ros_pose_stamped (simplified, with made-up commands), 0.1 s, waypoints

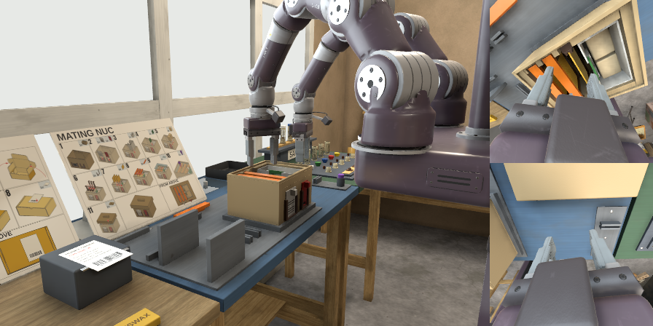R 494 -308 116, -1 0 -100, 24 -97 0, 60. L 468 -15 157, -1 0 -100, -60 -80 1, 60. Base. Camera -121 855 379, 58 -78 -21, -80 -60 -1
right_pose: {position: {x: 0.4940, y: -0.3084, z: 0.1159}, orientation: {x: -0.993, y: -0.120, z: 0.005, w: 0.002}}
right_gripper: {position: 0.0603}
left_pose: {position: {x: 0.4675, y: -0.0150, z: 0.1572}, orientation: {x: 0.949, y: -0.316, z: -0.002, w: 0.002}}
left_gripper: {position: 0.0600}
base: {forward: 0.0000, left: 0.0000, turn_left: 0.000}

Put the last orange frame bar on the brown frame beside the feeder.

right_pose: {position: {x: 0.5254, y: -0.3277, z: 0.1064}, orientation: {x: -1.000, y: -0.007, z: 0.000, w: 0.002}}
left_pose: {position: {x: 0.4760, y: -0.0221, z: 0.1613}, orientation: {x: 0.907, y: -0.421, z: -0.001, w: 0.003}}
base: {forward: -0.0004, left: 0.0002, turn_left: -0.001}
